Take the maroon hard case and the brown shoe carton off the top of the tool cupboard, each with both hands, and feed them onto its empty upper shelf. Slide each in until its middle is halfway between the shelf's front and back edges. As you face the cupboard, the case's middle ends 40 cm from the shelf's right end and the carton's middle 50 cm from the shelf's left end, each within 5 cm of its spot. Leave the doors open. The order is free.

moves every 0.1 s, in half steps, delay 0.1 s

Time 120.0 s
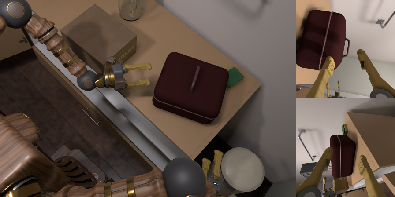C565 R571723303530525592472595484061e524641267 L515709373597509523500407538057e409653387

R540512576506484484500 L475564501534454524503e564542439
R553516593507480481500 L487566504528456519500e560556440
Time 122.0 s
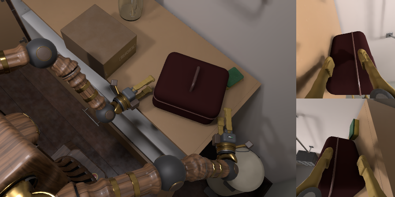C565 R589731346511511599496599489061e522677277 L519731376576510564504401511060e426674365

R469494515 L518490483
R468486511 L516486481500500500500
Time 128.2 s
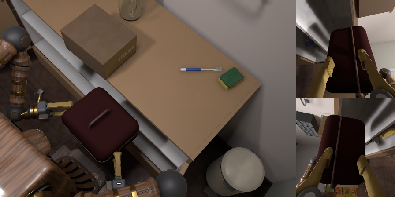C565 R487764309491508599492599491062e526696270 L438764359598511516509401510060e391703398

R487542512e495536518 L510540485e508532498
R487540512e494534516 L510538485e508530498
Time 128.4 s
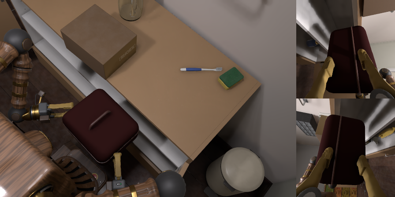C565 R487767309491508599492599491062e526698270 L438767359598511515509401510060e391705398

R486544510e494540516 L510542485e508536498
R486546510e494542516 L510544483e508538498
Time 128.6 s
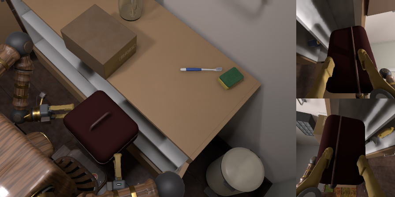C565 R487772309491508599492599491062e526704270 L438772359598511516509401510060e391711398

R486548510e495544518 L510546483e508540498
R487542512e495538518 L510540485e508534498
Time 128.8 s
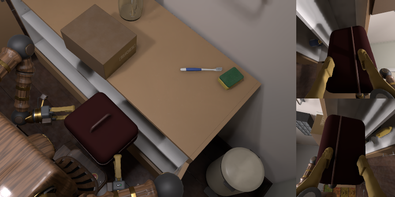C565 R487775309491508599492599491062e526706270 L438775359598511516509401510060e391713398

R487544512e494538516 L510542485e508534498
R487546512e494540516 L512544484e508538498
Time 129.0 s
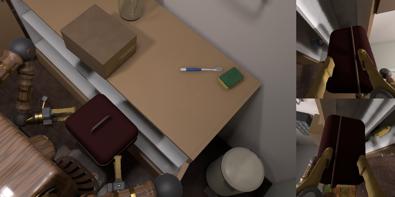C565 R487779309491508599492599491062e526710270 L438779359598511516509401510060e391717398

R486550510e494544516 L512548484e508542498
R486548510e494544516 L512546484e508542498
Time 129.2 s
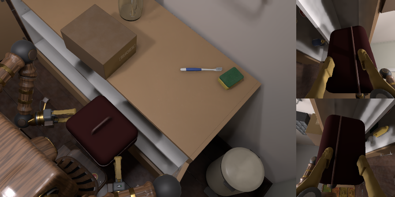C565 R487784309491508599492599491062e526715270 L438784359598511516509401510060e391721398

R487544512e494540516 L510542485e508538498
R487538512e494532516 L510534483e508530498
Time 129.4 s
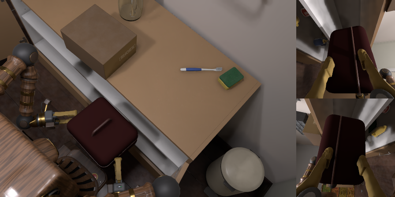C565 R487789309491508599492599491062e526719270 L438788359598511516509401509060e391726398

R489528511 L510526483e506522498
R489516511 L512514484
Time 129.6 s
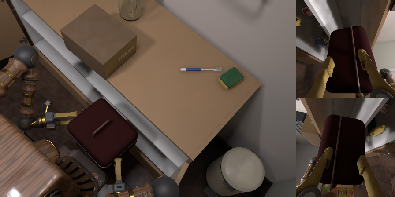C565 R487792309491508599492599491062e526723270 L438792359598511516509401509060e391730398

hold
hold
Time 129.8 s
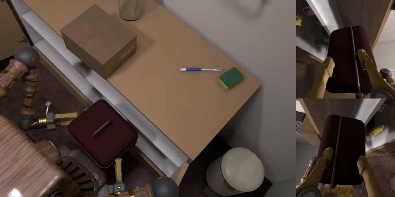C565 R487793309491508599492599491062e526725270 L438793359598511516509401509060e391732399

hold
hold
